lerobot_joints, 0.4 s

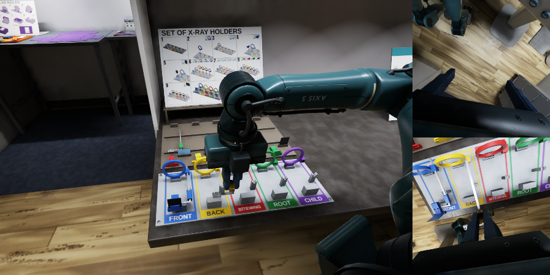R joints 102 64 -96 132 -83 90 88, 332 -231 120, -1 0 -100, -35 -94 0, 11. L joints 24 112 -4 125 120 -96 31, 284 379 242, 0 0 -100, 0 100 0, 110. Torso joints 276. Base. Head -29 37. Camera 105 -42 463, 70 -39 -60, -48 -87 0
{"right_j1.pos": 101.8, "right_j2.pos": 64.3, "right_j3.pos": -96.1, "right_j4.pos": 131.9, "right_j5.pos": -82.8, "right_j6.pos": 90.2, "right_j7.pos": 88.1, "right_grip.pos": 10, "left_j1.pos": 24.5, "left_j2.pos": 112.5, "left_j3.pos": -3.6, "left_j4.pos": 124.8, "left_j5.pos": 119.6, "left_j6.pos": -95.5, "left_j7.pos": 30.8, "left_grip.pos": 100, "t1.pos": 276.2, "forward.pos": 0.0, "left.pos": 0.0, "turn_left.pos": 0.0, "pan.pos": -29.0, "tilt.pos": 37.1}

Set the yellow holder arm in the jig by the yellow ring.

{"right_j1.pos": 98.9, "right_j2.pos": 64.0, "right_j3.pos": -97.7, "right_j4.pos": 132.1, "right_j5.pos": -86.6, "right_j6.pos": 87.9, "right_j7.pos": 88.5, "right_grip.pos": 0, "left_j1.pos": 24.4, "left_j2.pos": 112.5, "left_j3.pos": -3.6, "left_j4.pos": 124.8, "left_j5.pos": 119.6, "left_j6.pos": -95.5, "left_j7.pos": 30.8, "left_grip.pos": 100, "t1.pos": 276.1, "forward.pos": -0.3, "left.pos": 0.3, "turn_left.pos": 0.0, "pan.pos": -28.9, "tilt.pos": 37.1}
